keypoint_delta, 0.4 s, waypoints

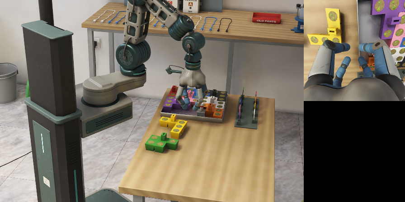R 166 856 1762, 1 100 1, 89 -1 46, 40, tips 0 -29 157, 29 0 157, 0 29 158, -29 0 158. Base. Camera 1740, 0 43 90, 100 -1 0

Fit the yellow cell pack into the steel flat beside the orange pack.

R428511460493499499505500497t500500500i500500500m500500500r500500500 B500500500
